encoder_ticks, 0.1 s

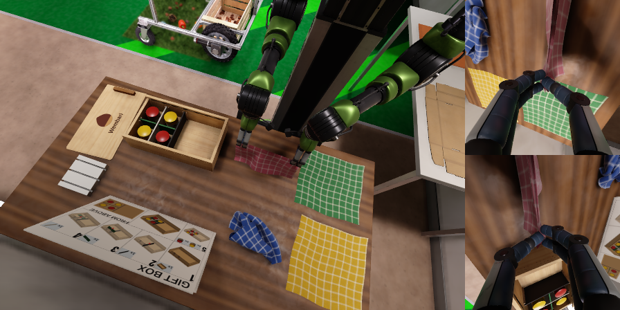R joints 0 -10 97 0 -107 0, 398 -222 116, 34 0 -94, 94 0 34, 0, tips 0 -7 145, 12 5 147, -12 5 146. L joints -37 2 85 12 -103 38, 399 -15 118, 34 0 -94, -94 0 -34, 0, tips 0 7 146, 12 -4 148, -12 -5 147. Torso joints 843. Base. Camera 777 -179 813, -41 -8 -91, -34 94 7
2048,1929,3151,2046,832,2046,0,0,-7,145,12,5,147,-12,5,146,1623,2068,3012,2190,881,2485,0,0,7,146,12,-4,148,-12,-5,147,843,0,0,2048

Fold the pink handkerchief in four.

2046,1908,3207,2044,845,2048,0,0,8,138,12,-7,141,-12,-7,141,1611,2049,3070,2160,882,2498,0,0,-11,137,12,11,141,-12,8,140,843,0,0,2048
